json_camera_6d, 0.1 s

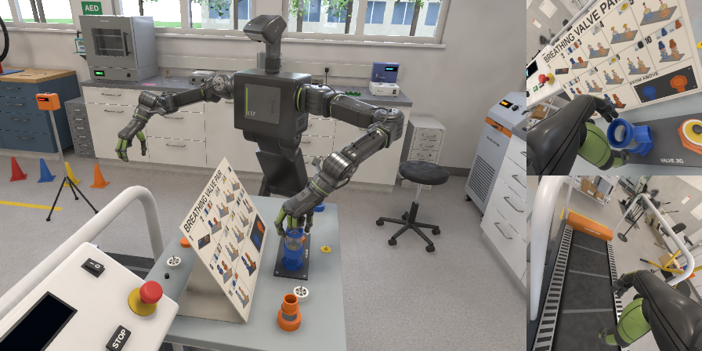R -501 -78 1333, -1 92 40, -62 31 -72, 64, tips 15 7 124, 24 86 126, 6 86 125, -10 41 66, -22 39 59. L 91 156 983, -1 90 43, 97 -9 22, 56, tips 15 -11 124, 23 -82 125, 7 -82 125, -10 -40 66, -21 -39 60. Base. Camera 692, 3 -90 -43
{"right": {"position": [-0.501, -0.078, 1.333], "rotation": [0.784, 0.255, -0.566, -0.620, 0.309, -0.721], "gripper": 0.064, "thumb": [0.015, 0.007, 0.124], "index": [0.024, 0.086, 0.126], "middle": [0.006, 0.086, 0.125], "ring": [-0.010, 0.041, 0.066], "little": [-0.022, 0.039, 0.059]}, "left": {"position": [0.091, 0.156, 0.983], "rotation": [-0.239, -0.417, 0.877, 0.971, -0.095, 0.219], "gripper": 0.056, "thumb": [0.015, -0.011, 0.124], "index": [0.023, -0.082, 0.125], "middle": [0.007, -0.082, 0.125], "ring": [-0.010, -0.040, 0.066], "little": [-0.021, -0.039, 0.060]}, "base": [0.000, 0.000, 0.000]}

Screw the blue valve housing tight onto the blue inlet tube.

{"right": {"position": [-0.501, -0.078, 1.333], "rotation": [0.784, 0.254, -0.566, -0.621, 0.310, -0.720], "gripper": 0.064, "thumb": [0.015, 0.007, 0.124], "index": [0.024, 0.086, 0.126], "middle": [0.006, 0.086, 0.125], "ring": [-0.010, 0.041, 0.065], "little": [-0.021, 0.039, 0.059]}, "left": {"position": [0.092, 0.156, 0.984], "rotation": [-0.512, -0.373, 0.774, 0.859, -0.208, 0.468], "gripper": 0.057, "thumb": [0.015, -0.011, 0.124], "index": [0.023, -0.082, 0.125], "middle": [0.007, -0.083, 0.125], "ring": [-0.010, -0.040, 0.065], "little": [-0.021, -0.039, 0.060]}, "base": [0.000, 0.000, 0.000]}
